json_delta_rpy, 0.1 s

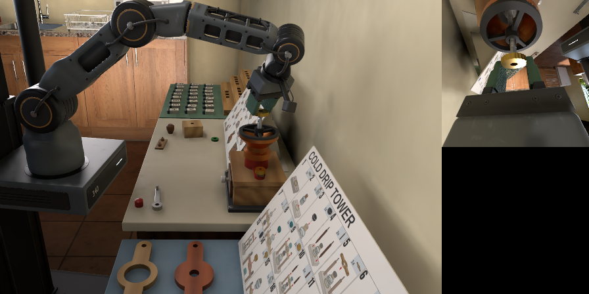R 582 90 251, -29 35 -89, -79 -62 1, 38. Base. Camera 574 -840 547, -9 91 -41, 99 11 3

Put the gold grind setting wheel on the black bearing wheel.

{"arm": {"position": {"x": 0.0, "y": -0.1, "z": -5.7}, "grip": 0.00}}
